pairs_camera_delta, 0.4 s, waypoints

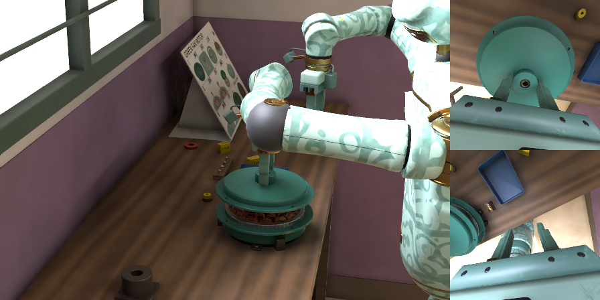R 224 -87 1869, -1 93 37, 45 -32 83, 49. L 91 54 1662, -3 93 36, 25 -34 91, 47. Base. Camera 801, 1 -93 -37

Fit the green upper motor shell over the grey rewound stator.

R: position x=+0 y=+0 z=+0 rotation rx=+0.1 ry=-0.1 rz=+0.0 | L: position x=-1 y=+5 z=+2 rotation rx=+0.0 ry=-0.1 rz=+0.0 grip=-12 | base forward=+0 left=+0 turn_left=+0.0
